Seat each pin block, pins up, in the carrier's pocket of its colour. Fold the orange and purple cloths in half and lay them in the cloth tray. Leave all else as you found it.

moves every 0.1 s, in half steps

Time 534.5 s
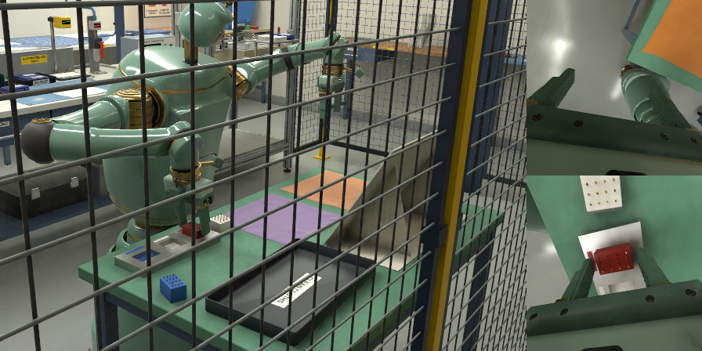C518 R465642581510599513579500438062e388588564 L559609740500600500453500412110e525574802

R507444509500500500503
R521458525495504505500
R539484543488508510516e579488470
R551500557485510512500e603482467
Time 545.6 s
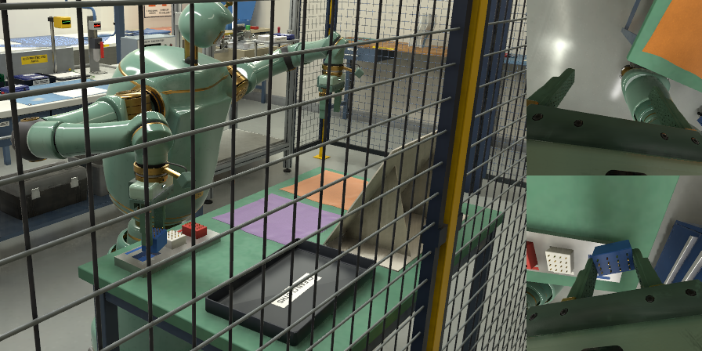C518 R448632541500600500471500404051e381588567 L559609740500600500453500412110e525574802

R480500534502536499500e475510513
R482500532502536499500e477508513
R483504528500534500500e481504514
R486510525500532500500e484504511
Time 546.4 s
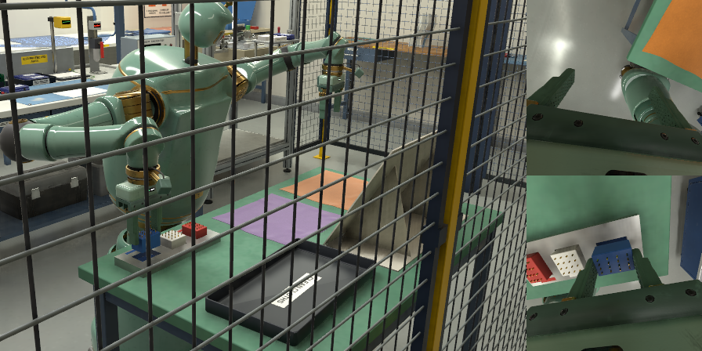C518 R442638551500600500438500421051e373591572 L559609740500600500453500412110e525574802

R498516501
hold
hold
R501498502
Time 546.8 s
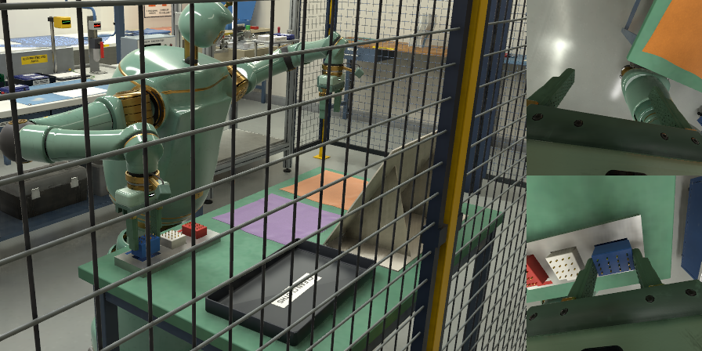C518 R442640551500600500438500421051e373591573 L559609740500600500453500412110e525574802

R501500502
R501504502502502501500
R499510504
R499516504
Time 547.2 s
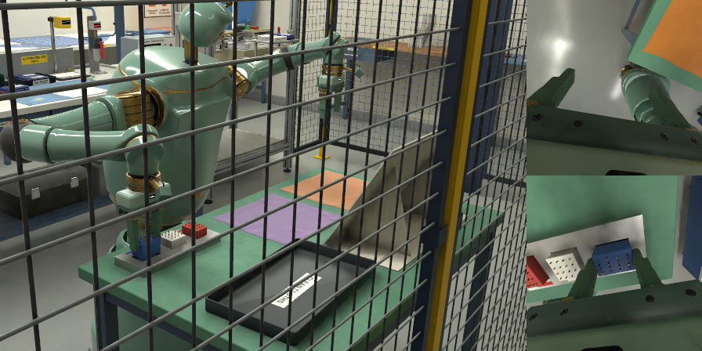C518 R442641551500600501438500422051e373591572 L559609740500600500453500412110e525574802

R499520502
R500518500
R500516500
hold
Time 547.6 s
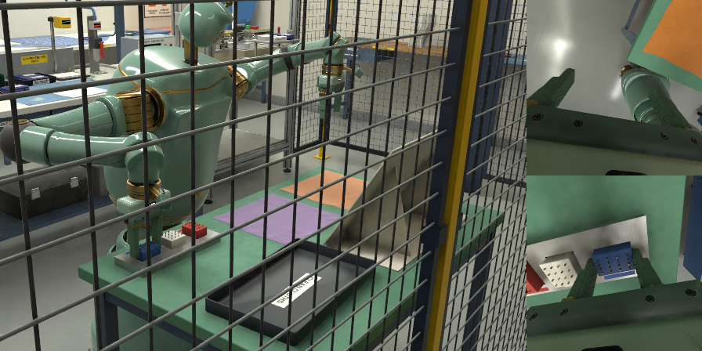C518 R442645552499600500438500422051e373591572 L559609740500600500453500412110e525574802

R498506501
hold
hold
R499506502502498501513 L501500496500504500500
R499504502 L504502491500510500500
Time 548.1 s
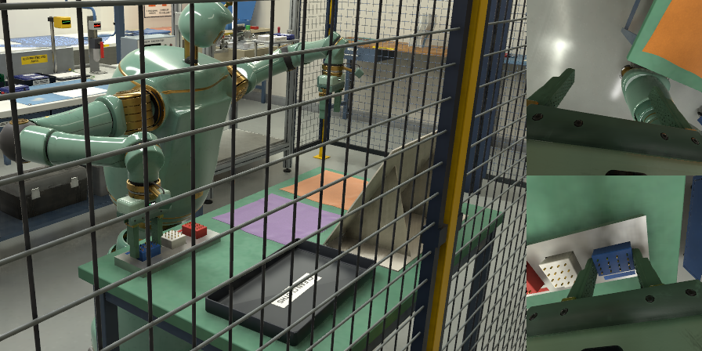C518 R442645552499600501438500421060e373591572 L559610740500600500452500412110e525574802

R500488500500500500500 L506506484500518500500e512500490
R500466500 L509508479500526500500e519502485
R507450509500498500500 L510510476500530500500e519500485
R517444518500492500500 L512510474499532498500e519496480
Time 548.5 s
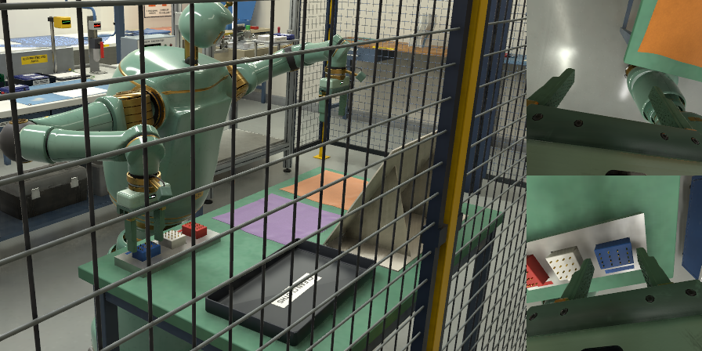C518 R443640552500600501439500421064e374591572 L561612735499600500438500422110e529573799

R540460539500482500500 L511512472499532498500
R560482560500474500500 L511514472500532500500
R572494574501470502500 L513512472500532500500
R577494576502468499500 L513512472500532500500
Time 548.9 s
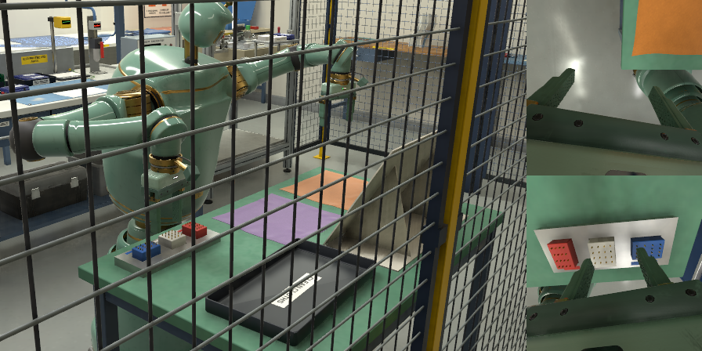C518 R454634564499600500453499412064e383588566 L563614729500600501420500439110e533572794

R578494578502466499500 L511512472498532501500
R576494579502466499500 L511512472498534499490
R578496578500468500500e597480469 L512510474499534498500
R578496578499468498497e604478478 L511510472500532500491
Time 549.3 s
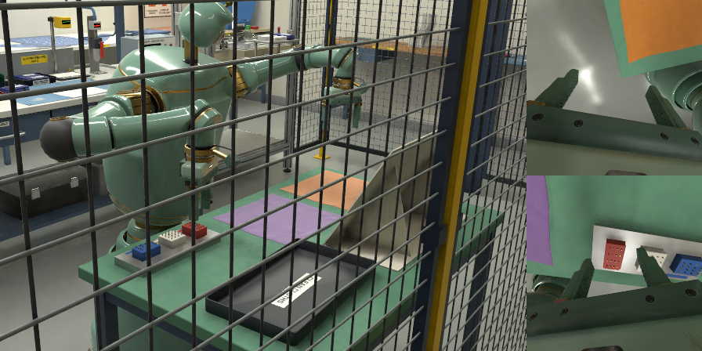C518 R470633581498600500476500403064e403585559 L566617723500600500408500461100e537572789

R577494576499466498500e606476485 L513512472500532500500
R578494578501466498497 L511512472499532498491
R578494578501468498500 L511512472499532498500
R578496578502466499496 L511512472500532500491
